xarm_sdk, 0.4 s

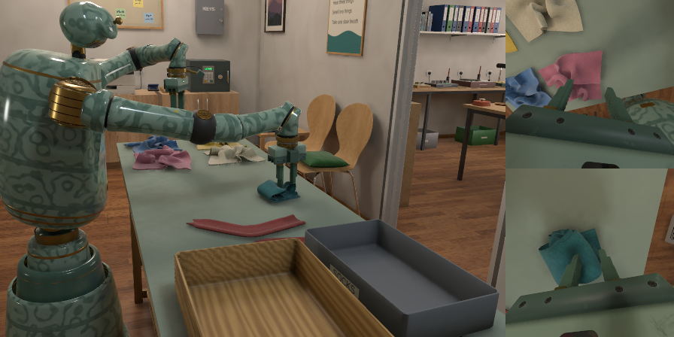R 687 -191 41, 4 3 -100, 99 15 4, 34. L 420 206 211, 1 0 -100, -50 -87 -1, 60. Base. Camera 153 -1426 469, 31 91 -28, 95 -32 2
right.set_servo_cartesian([686.9, -190.9, 41.0, 177.5, -1.3, 98.8])
right.set_gripper_position(261)
left.set_servo_cartesian([419.7, 205.8, 211.3, -179.6, -0.1, -29.7])
left.set_gripper_position(460)
base.move(0.0, 0.0, 0.0)

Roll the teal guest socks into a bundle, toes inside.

right.set_servo_cartesian([682.4, -192.4, 75.7, 177.7, -1.5, 98.7])
right.set_gripper_position(365)
left.set_servo_cartesian([419.6, 205.5, 211.4, -179.6, -0.1, -29.7])
base.move(0.1, -0.1, 0.0)
